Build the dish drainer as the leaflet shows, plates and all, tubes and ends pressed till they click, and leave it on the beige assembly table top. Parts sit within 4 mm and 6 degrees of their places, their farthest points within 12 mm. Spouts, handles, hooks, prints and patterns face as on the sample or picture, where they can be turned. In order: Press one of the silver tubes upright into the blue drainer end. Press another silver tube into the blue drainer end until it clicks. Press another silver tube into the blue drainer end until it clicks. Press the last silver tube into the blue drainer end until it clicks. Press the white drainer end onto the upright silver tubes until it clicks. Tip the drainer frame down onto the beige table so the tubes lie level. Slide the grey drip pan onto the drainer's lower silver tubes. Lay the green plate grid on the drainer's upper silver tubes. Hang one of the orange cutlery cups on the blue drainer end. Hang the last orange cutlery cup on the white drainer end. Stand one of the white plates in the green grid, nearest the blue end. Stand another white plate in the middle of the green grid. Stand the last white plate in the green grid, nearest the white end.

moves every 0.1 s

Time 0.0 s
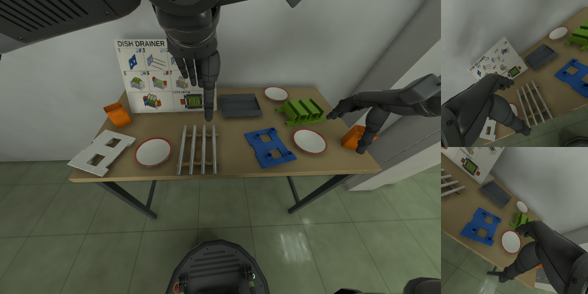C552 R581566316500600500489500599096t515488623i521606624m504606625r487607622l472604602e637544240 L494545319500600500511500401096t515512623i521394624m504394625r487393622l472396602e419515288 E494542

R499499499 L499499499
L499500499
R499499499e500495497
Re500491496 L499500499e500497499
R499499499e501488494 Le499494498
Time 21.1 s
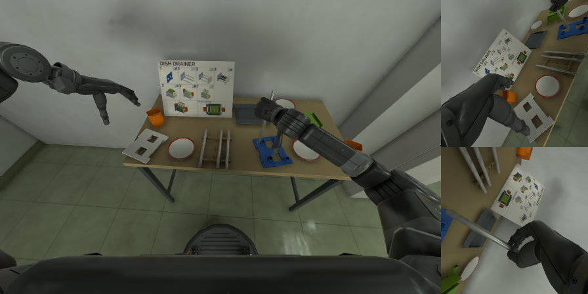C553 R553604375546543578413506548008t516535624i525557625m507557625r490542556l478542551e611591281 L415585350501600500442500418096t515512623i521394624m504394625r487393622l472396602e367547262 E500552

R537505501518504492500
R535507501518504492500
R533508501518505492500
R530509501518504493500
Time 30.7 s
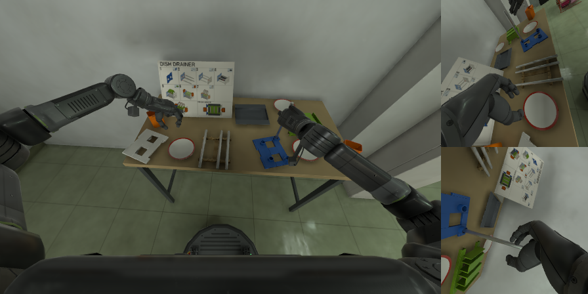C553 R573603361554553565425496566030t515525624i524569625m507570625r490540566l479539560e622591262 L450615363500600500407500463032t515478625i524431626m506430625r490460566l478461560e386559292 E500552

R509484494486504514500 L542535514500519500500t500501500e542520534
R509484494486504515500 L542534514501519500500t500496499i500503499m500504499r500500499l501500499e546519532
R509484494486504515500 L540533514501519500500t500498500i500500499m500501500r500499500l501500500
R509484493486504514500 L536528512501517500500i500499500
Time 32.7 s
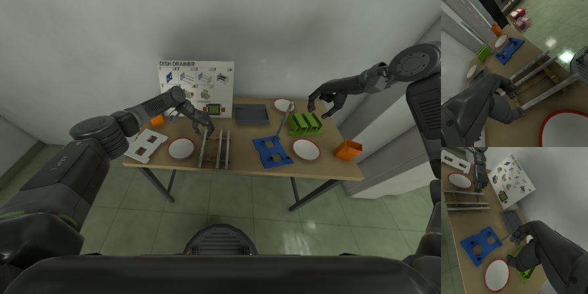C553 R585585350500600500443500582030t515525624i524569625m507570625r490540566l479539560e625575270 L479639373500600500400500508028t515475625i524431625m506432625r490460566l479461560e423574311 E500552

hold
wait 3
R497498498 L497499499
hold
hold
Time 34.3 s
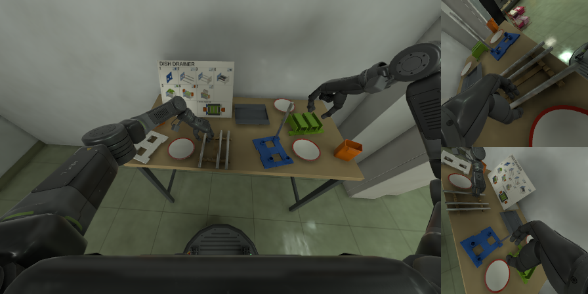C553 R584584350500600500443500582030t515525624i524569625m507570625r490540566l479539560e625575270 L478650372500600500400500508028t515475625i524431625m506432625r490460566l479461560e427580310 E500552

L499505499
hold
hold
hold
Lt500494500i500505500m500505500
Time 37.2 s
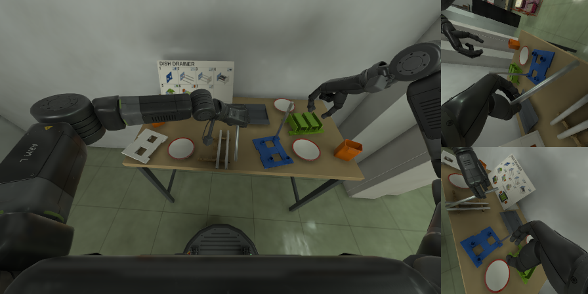C553 R584584350500600500443500582030t515525624i524569625m507570625r490540566l479539560e625574270 L521608360513578561401506514007t515464624i524442625m506442625r490457556l478458551e416559312 E500552

L548486483520502495500
L547489485520502496500
L548491484520502496500
L547495484520502496500
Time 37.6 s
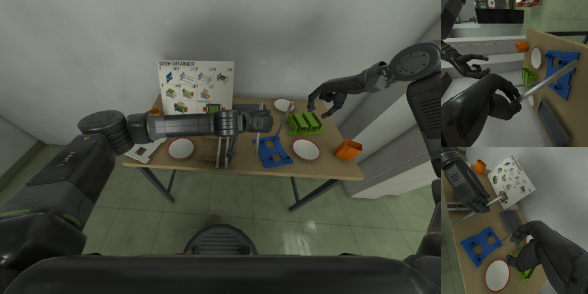C553 R584584350500600499443500582030t515525624i524569625m507570625r490540566l479539560e625574270 L541604354519558579402507519007t515464624i524442625m506442625r490457556l478458551e428571313 E500552

L547498484520503497500
L545500485520503497500
L543502486520503497500
L543506486520503497500
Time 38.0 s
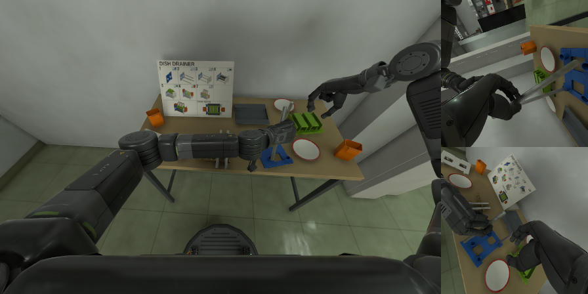C553 R584584350500600500443500582030t515525624i524569625m507570625r490540566l479539560e625574270 L557604350524538590403506523007t515464624i524442625m506442625r490457556l478458551e444585310 E500552

L542507487521503497500
L538508488520504497500
L534508489519504497500e531525478
L527508491515503498500
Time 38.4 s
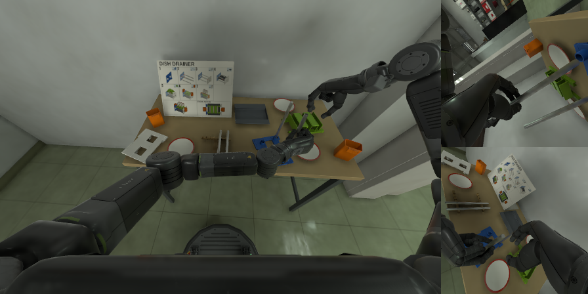C553 R584584350500600500443500582030t515525624i524569625m507570625r490540566l479539560e625574271 L576607345530508595405502530007t515464624i524442625m506442625r490457556l478458551e459597301 E500552

L519506492511502499500
L510502496507502499500
L504500498
hold
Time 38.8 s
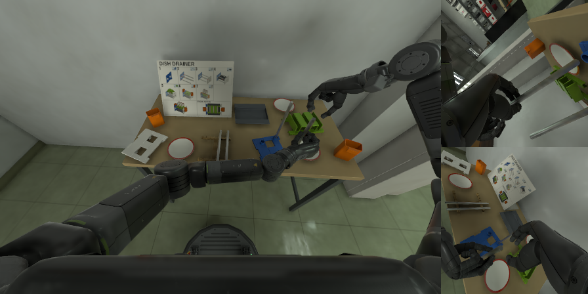C553 R584584350500600500443500582030t515525624i524569625m507570625r490540566l479539560e625574271 L580608344532500595405500532007t515464624i524442625m506442625r490457556l478458551e464601296 E500552

hold
hold
Ll501502502
hold
Ll501502502
Ll501502502
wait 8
L499501501501499501500
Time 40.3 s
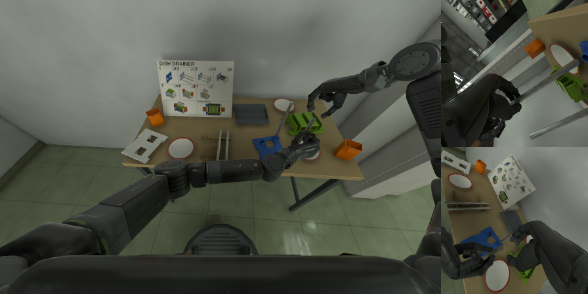C553 R584584350500600500443500582030t515525624i524569625m507570625r490540566l479539560e625574271 L580608344532500595405500532007t515464624i524442625m506442625r490457556l479461554e464601296 E500552

L500503503502499501500
L500505502
L499506501
L499507499
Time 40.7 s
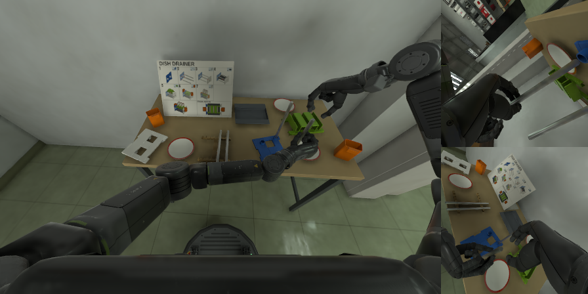C553 R584584350500600500443500582030t515525624i524569625m507570625r490540566l479539560e625574271 L580610345531499595405499531007t515464624i524442625m506442625r490457556l479461554e465602295 E500552

L499507499
L499507499
L499506499
L499504499
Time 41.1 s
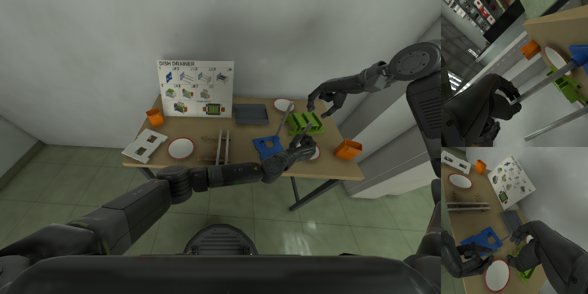C553 R584584350500600500443500582030t515525624i524569625m507570625r490540566l479539560e625574271 L580614345531499595405499531007t515464624i524442625m506442625r490457556l479461554e465605293 E500552

hold
hold
hold
L499501499t501484495i499507498m500507497r500503509l500499505
L499504499t504469486i497515494m500514493r500502507l500499503
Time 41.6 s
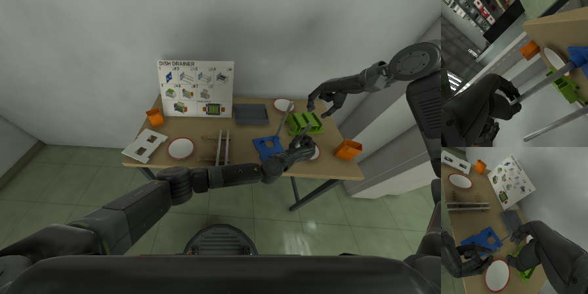C553 R584584350500600500443500582030t515525624i524569625m507570625r490540566l479539560e625574271 L580615345531499595405499531008t515464624i524442625m506442625r490458558l479461555e465605293 E500552

L499507499t506457475i496522490m499521488r500501502l500499500
L499507499
L498508499l501499498
L498510500r500499497l501499498
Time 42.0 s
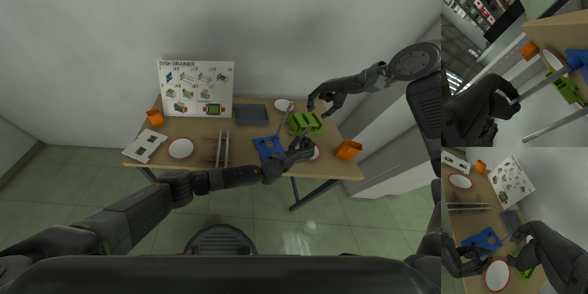C553 R584584350500600500443500582030t515525624i524569625m507570625r490540566l479539560e625574271 L581616345531498595405499531006t513463624i521442625m506442625r490459560l479460555e466607291 E500552

Lm499522488l500499498
L498507499
L498499499t509457475m499521488r499499498l500500498
L498492499
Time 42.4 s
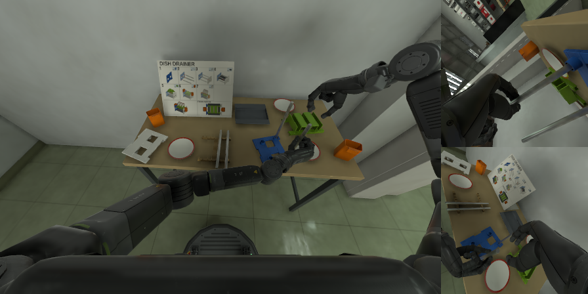C553 R584584350500600500443500582030t515525624i524569625m507570625r490540566l479539560e625574271 L581616345531498595405500531006t514463624i521442625m506442625r490458557l479459553e466607291 E500552

L499490499
L499490499t507458475r500499499l500499499
hold
hold
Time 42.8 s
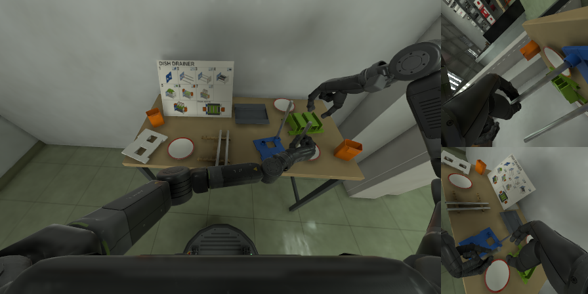C553 R584584350500600499443500582030t515525624i524569625m507570625r490540566l479539560e625574271 L580614345531499595405499531006t515463624i522442625m507442625r490457556l478458551e465605293 E500552

hold
hold
L499501499t503477491i499512496m499511495
L499503499t500501500i500501500m500501500
L499504499i500499500m500499500
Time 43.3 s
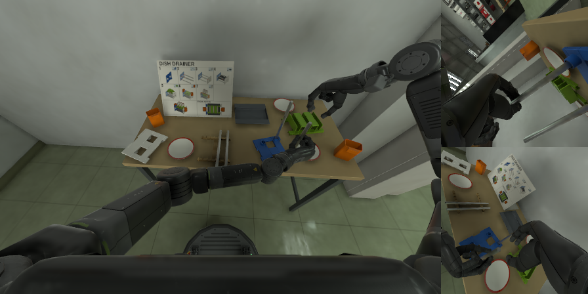C553 R584584350500600500443500582030t515525624i524569625m507570625r490540566l479539560e625574271 L580614345531499595405499531007t515464624i522441626m507441625r490457556l478458551e465605292 E500552

L499504499500500500500t500501500i499499500m500499500
Lt500500499i499498499m500498499
L498500498t500502499i500498499m500498499
L497499493t500509500i501491500m500492500r500502503l501502502
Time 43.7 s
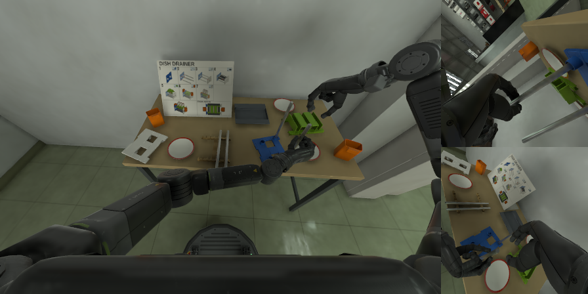C553 R584584350500600500443500582030t515525624i524569625m507570625r490540566l479539560e625574271 L580616345531499595405499531013t515467624i521438625m507439625r490457556l478458551e466606292 E500552

L494499485t500510500i501490500m500491500r500501503l501503503
L492496477i501493500m500494500r500502507l500502505e490502501
L490493472t500503500i501499500r500500504
L491492474r500500502l500500503
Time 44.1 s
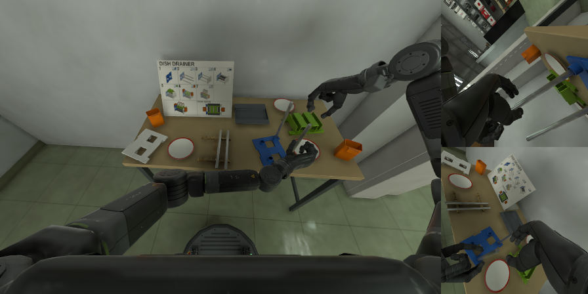C553 R584584350500600500443500582030t515525624i524569625m507570625r490540566l479539560e625574271 L578615337531499595405499531031t515476624i523430625m507431625r490459562l478461556e462607292 E500552

L492495481i501501500r500500502
L496496490l501500502
Lr500500502
Lr500500502l501500502
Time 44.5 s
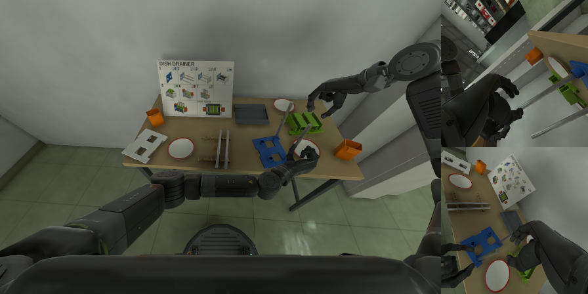C553 R584584350500600500443500582030t515525624i524569625m507570625r490540566l479539560e625574271 L576614332531499595405499531030t515476624i524431625m507431625r490459564l479461558e460608291 E500552

hold
Lr500501501l500500501
R494497500500498500500t500501500 L494498499499499500500r500501501
R487494502500495500500t501507499i499497500m500497500r500500499l500500499 L487496500497498499500
R475491506500491500500t500502500i500499500m500499500r499500500l500501500 L474493502493496497500
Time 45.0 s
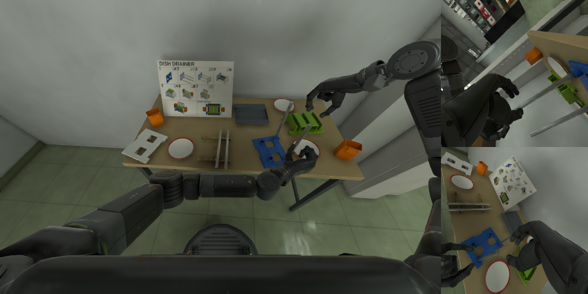C553 R582584351500600499440501580028t515526624i524569625m507569625r490540566l479539560e624574273 L574613332530501595405500530030t515476624i524431625m507431625r490460566l479461560e458609292 E500552

R462489510501487500500t500507498i500496499m500496499r500500499l500501499 L461490505489493496500
R452491512500484500500t499497500i500501500m500500501r500500501l500500501 L452489506486491496500e466500505
R446495514500482500500t500496501m500501501 L447488506485491495500e464498504
R445502514500482500500i500502501 L446487505485490495500e463498502
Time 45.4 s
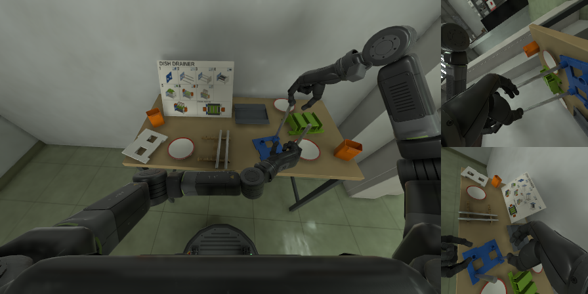C553 R565581355500600499425500566026t515527624i523568625m507568626r490540566l479539560e614575286 L556610334520517596402510519030t515476624i524431625m507431625r490460566l479461560e444609293 E500552

R445509513501483500500t500498501 L446487506484490495500e463498500
R448516512501485500500 L446487506484490495500e464497499
R450521512501486500500 L446486506485490494500e464495498
R453527511500486500500 L446486506485490495500e463493497
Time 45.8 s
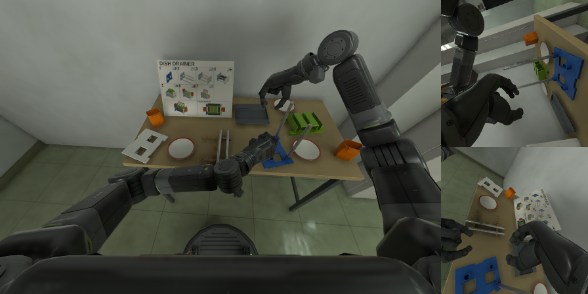C553 R544587361500600500412500547028t515525625i524569626m507569626r490540566l479539560e601578297 L534606336509537592402520502030t515476624i524431625m507431625r490460566l479461560e429607293 E500552

R455533511500486500500 L445487506485490495500e463490497
R459538510500487500500 L445487507484489495500e462488496
R463542509501489501500 L445487507484489495500e462486495
R467544507501490501500 L445487507485490495500e461483494
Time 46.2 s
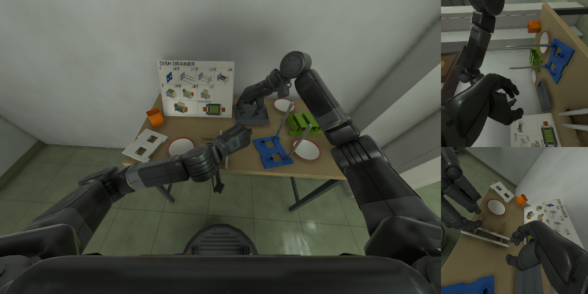C553 R527602366500600500405500530028t515525625i524569626m507569626r490540566l479539560e589583302 L511602339500557583405525483030t515476624i524431625m507431625r490460566l479461560e414603291 E500552

R470546506501490500500 L446488506485490495500e460481492
R473546506501491500500 L446487507485490495500e461478491
R476547505501492500500 L446487508485490495500e461475488
R480546504500493500500 L445488508484490495500
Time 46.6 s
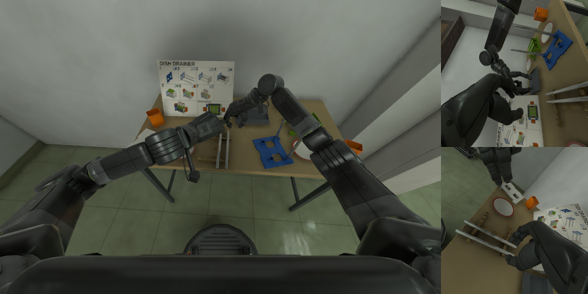C553 R516622368500600500401500517028t515525625i524569626m507569626r490540566l479539560e579589303 L489598342495573568410526465030t515476624i524431625m507431625r490460566l479461560e397594287 E500552

R484538504501494500500 L445487507484490495500
R489531502501495500500 L445488507484490495500
R492522501501496500500 L446488507485490495500
R495514501 L447488508485490495500
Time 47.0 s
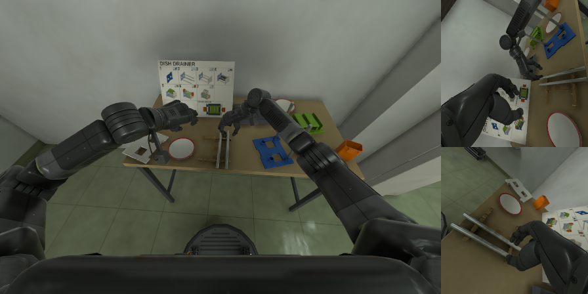C553 R511636370500600500400500509028t515525625i524569626m507569626r490540566l479539560e572593304 L466594344492587550418523447030t515476624i524431625m507431625r490460566l479461560e383583279 E500552

R497509500500499501500 L446488508484490495500
R499505500 L445489508484490495500
R500501499500499500500 L445488507484490495500
L446488507484490495500
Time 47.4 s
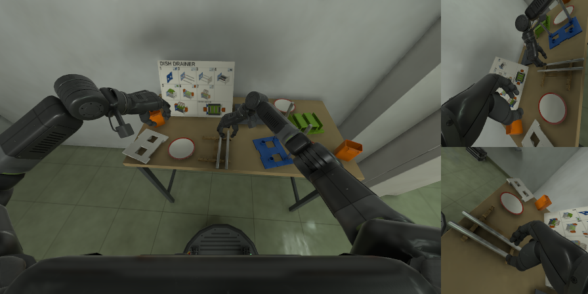C553 R509639370500600500400500508028t515525625i524569626m507569626r490540566l479539560e570593304 L444590347493596528428515432030t515476624i524431625m507431625r490460566l479461560e374573270 E500552

R501499499 L447489507485491495500
L452490507486491496500
L460491506488492496500
L470493504491494497500
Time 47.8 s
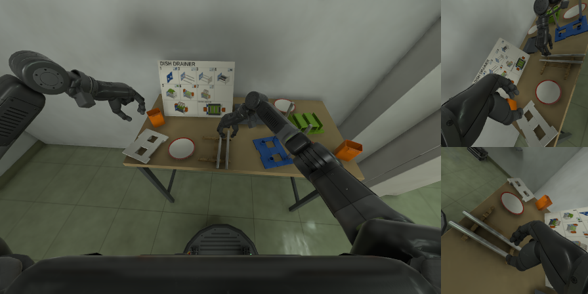C553 R510639370500600500400500508028t515525625i524569626m507569626r490540566l479539560e570593304 L424586350498600508438505422030t515476624i524431625m507431625r490460566l479461560e371568267 E500552

L477495502494496498500
L484496501496497499500
L490497501497498500500
L495497500498499500500
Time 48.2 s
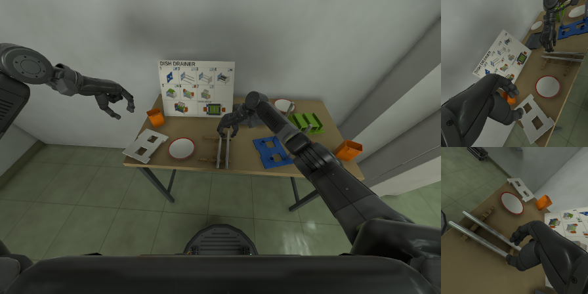C553 R510639370500600500400500508028t515525625i524569626m507569626r490540566l479539560e570593304 L416585350500600501442501419030t515476624i524431625m507431625r490460566l479461560e371566267 E500552

hold
hold
hold
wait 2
R502499499 L503499499
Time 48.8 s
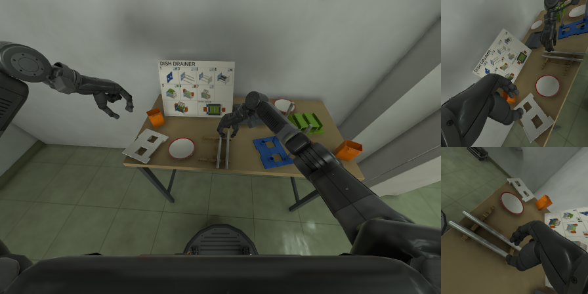C553 R510639370500600500400500508028t515525625i524569626m507569626r490540566l479539560e570593304 L415585350500600500442500418030t515476624i524431625m507431625r490460566l479461560e371566267 E500552

hold
R502499499
hold
hold
R502504499
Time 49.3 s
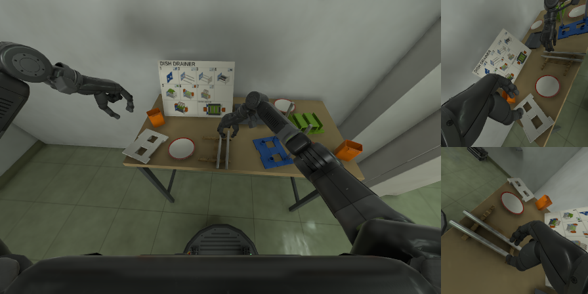C553 R510639370500600500400500508028t515525625i524569626m507569626r490540566l479539560e570593304 L416585350500600500442500418030t515476624i524431625m507431625r490460566l479461560e371566267 E500552

R503511499500501501500
R503518499
R503520500500501500500
R502518500500501500500
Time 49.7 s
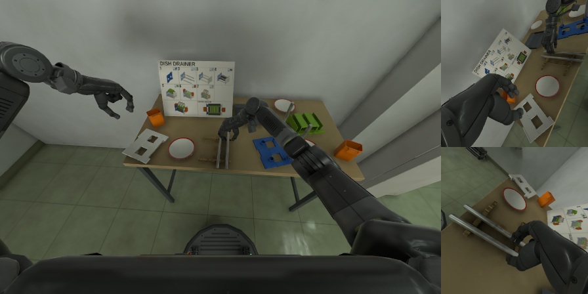C553 R511645370500600500400500509028t515525625i524569626m507569626r490540566l479539560e569595303 L416585350500600500442500418030t515476624i524431625m507431625r490460566l479461560e371566267 E500552

R502514499
R501511499
R501509499
hold
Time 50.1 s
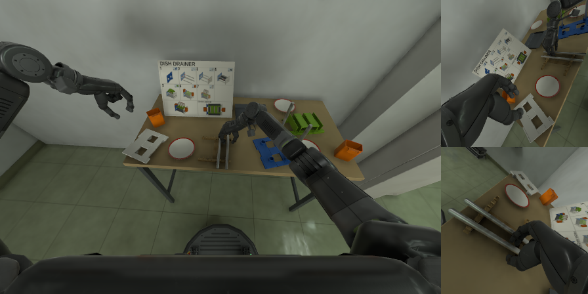C553 R511651370499600500400499510028t515525625i524569626m507569626r490540566l479539560e568596302 L416585350500600500442500418030t515476624i524431625m507431625r490460566l479461560e371566267 E500552

R501501499
hold
hold
Rt500506500i500494500m500494500
hold
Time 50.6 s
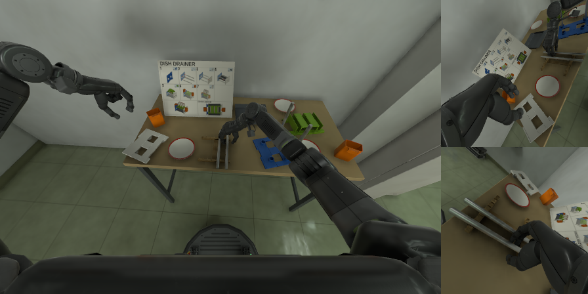C553 R511652370500600500400500510026t515526625i524567626m507567626r490540566l479539560e568597302 L416585350500600500442500418030t515476624i524431625m507431625r490460566l479461560e371566267 E500552

Rt500506500i500494500m500494500
Rt500505500i500494500m500494500
Rt500505500i500494500m500494500
Rt500505500i500494500m500494500
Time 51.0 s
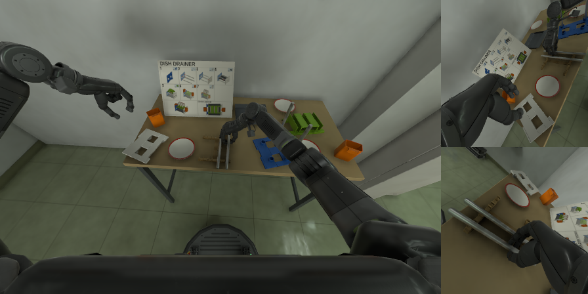C553 R511652370500600500400500510012t515533625i524560626m507560626r490540566l479539560e568597302 L416585350500600500442500418030t515476624i524431625m507431625r490460566l479461560e371566267 E500552

Rt500505498i500497498m500497498l500500499
Rt501516494i499492497m499493496r500500498l500500498
Rt503526489i498488495m499488493r500500497l501500497
Rt503529488i497487495m499487494r500500497
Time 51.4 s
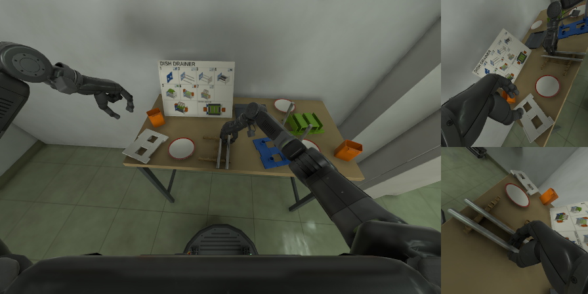C553 R511652370500600500400500510009t515535624i524558625m506558625r490540564l479539558e568597302 L416585350500600500442500418030t515476624i524431625m507431625r490460566l479461560e371566267 E500552

R501495499i497486494m499486493r500500497l501501497
R501487499r500500497
R502476500502500499500r500500497l500500498
R504464499505501499500i497487495r500500497l500500498
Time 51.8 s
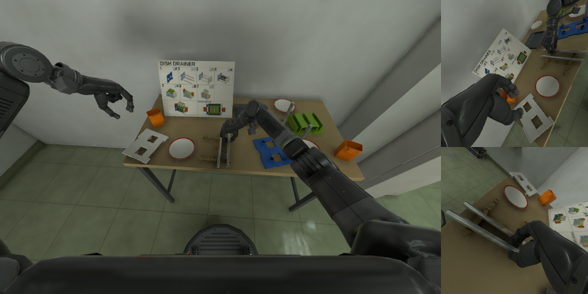C553 R511647370500600501400500510008t515535624i524557625m507558625r490540561l479540555e569596302 L416585350500600500442500418030t515476624i524431625m507431625r490460566l479461560e371566267 E500552

R509456497509503497500
R513452496513505496500t504528488r500501497l500501498e534494494
R515455495516506494500
R517458496517506494500
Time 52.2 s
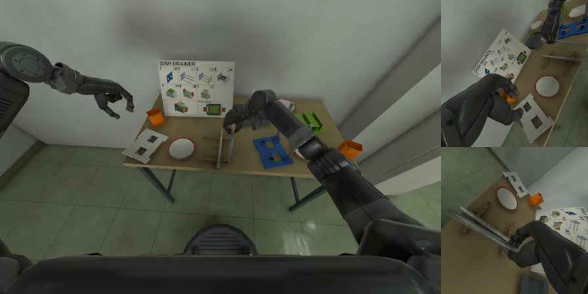C553 R516629370507598518401504516008t515535624i524558625m507558625r490541558l479540553e582594300 L416585350500600500442500418030t515476624i524431625m507431625r490460566l479461560e371566267 E500552

R517463496517506494500r499501499l500501498
R518466496518506494500
R519471496518506494500
R520475496518506494500m498487494r500501499
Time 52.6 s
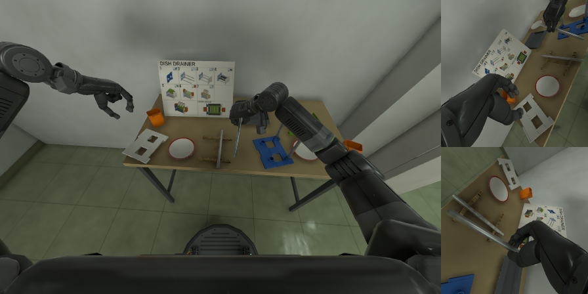C553 R522616370516591538403507525008t515535624i524558625m507558625r490542557l478541551e592592296 L416585351500600500442500418030t515476624i524431625m507431625r490460566l479461560e371566267 E500552

R520479497517505494500
R520482497517505493500
R521485497517505493500
R521489497518505493500
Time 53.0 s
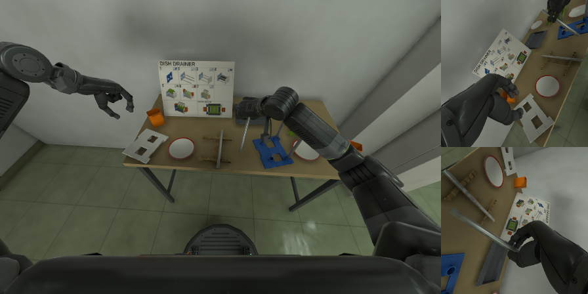C553 R532607370529575559407508535008t515535624i524558625m505558625r490542556l478541551e599592291 L416585351500600500442500418030t515476624i524431625m507431625r490460566l479461560e371566267 E500552

R521491497518505493500
R521495496518505493500
R520497497518504493500
R520500497518504493500
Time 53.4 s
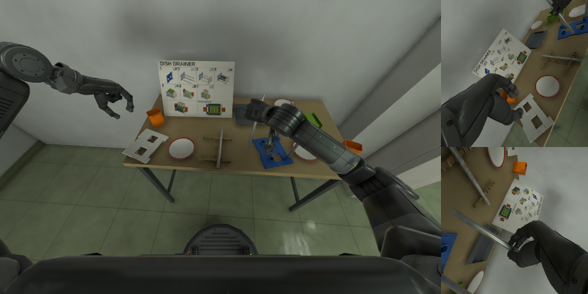C553 R540604369539555574410507543008t515535624i524558625m505558625r490542556l478541551e605595284 L416585351500600500442500418030t515476624i524431625m507431625r490460566l479461560e371566267 E500552

R520501498518504493500
R519503498518504493500
R518505498518504493500
R518508498518504493500
